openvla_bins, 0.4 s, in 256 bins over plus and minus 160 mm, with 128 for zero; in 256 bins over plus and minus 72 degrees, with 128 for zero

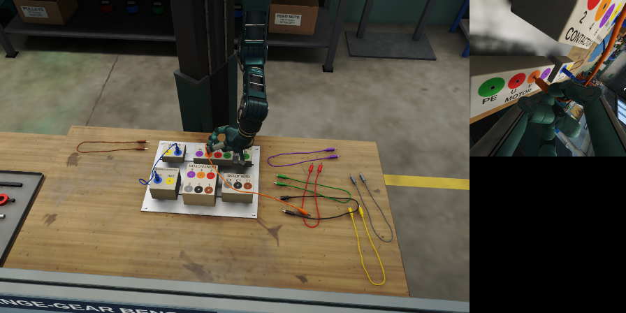R -81 -30 1242, -79 27 55, -59 -61 -54, 16, tips 0 30 105, 8 5 148, -9 5 149. Base. Camera 1866, 0 -63 -77

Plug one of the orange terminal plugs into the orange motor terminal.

127 135 136 128 128 128 3 128 128 129 128 128 128 128 128 128 128 128 128
